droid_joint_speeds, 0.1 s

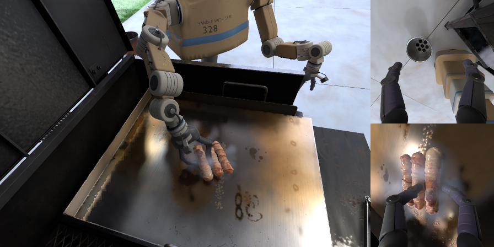R joints 97 33 -124 33 -49 44 -144, 587 -413 206, 30 33 -90, -24 -88 -40, 40, tips 0 -29 147, 0 28 147. L joints 31 1 -2 87 4 -116 87, 452 279 112, 0 0 -100, 0 -100 0, 126, tips 0 75 146, 0 -74 147. Torso joints 457. Camera 944 -624 806, -64 29 -71, 47 88 -6

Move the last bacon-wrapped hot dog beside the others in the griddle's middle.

[0.00, 0.04, 0.04, 0.06, -0.02, -0.05, -0.01, 0.68, 0.000, 0.000, 0.000, 0.000, 0.000, 0.000, 0.00, 0.00, 0.00, 0.00, 0.00, 0.00, 0.00, 0.00, 0.000, 0.000, 0.000, 0.000, 0.000, 0.000, 0.000]
